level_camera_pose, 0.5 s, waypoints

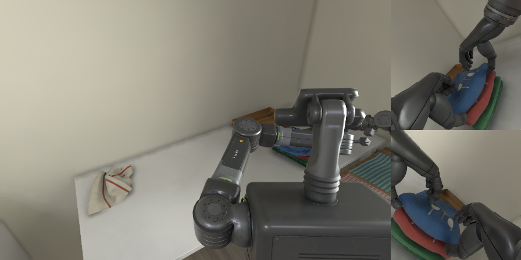R 562 564 846, -30 91 30, -63 -42 65, 55, tips 15 12 124, 21 82 125, 4 82 125, -13 82 122, -28 85 109. L 470 563 774, 0 91 42, -2 42 -91, 55, tips 15 -12 124, 21 -82 125, 4 -82 125, -12 -82 122, -27 -84 109. Base. Camera 675, -2 51 86, 100 5 0
R641641461470591530437458565055t500500500i500500500m500500500r500500500l500500500 L617641444500591542498542409055t500500500i500500500m500500500r500500500l500500500 B500500500

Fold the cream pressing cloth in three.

R643615465485597517435477572055 L610615439500597523501523403055t500501500
